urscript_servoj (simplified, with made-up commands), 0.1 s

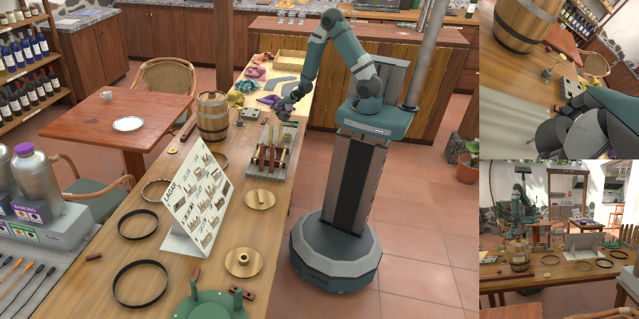R joints 100 36 135 -28 0, -2 -433 121, 0 0 -100, -17 -98 0, 48, tips 15 14 124, 21 77 125, 4 78 125. Torso joints 758. Base. Camera 1605 307 1049, -69 -44 -57, -54 84 0
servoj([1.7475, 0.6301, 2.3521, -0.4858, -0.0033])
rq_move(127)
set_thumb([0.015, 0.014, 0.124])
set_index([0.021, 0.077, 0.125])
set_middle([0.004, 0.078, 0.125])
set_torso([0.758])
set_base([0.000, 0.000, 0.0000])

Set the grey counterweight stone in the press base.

servoj([1.7419, 0.6533, 2.3274, -0.4837, -0.0058])
rq_move(166)
set_thumb([0.017, 0.039, 0.120])
set_index([0.020, 0.061, 0.122])
set_middle([0.004, 0.069, 0.123])
set_base([0.000, 0.000, -0.0001])
